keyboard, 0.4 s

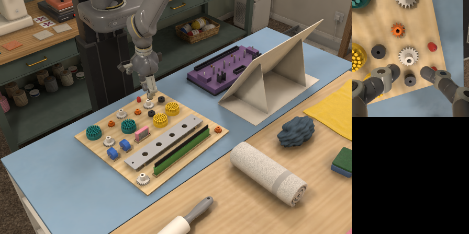R -144 862 1206, -2 100 6, -41 -6 91, 30, tips 0 -28 176, 30 125 156, 0 26 178, -30 125 156. Base. Camera 1808, -3 64 77, 100 4 0

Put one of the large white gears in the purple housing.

> a1 f10 s1
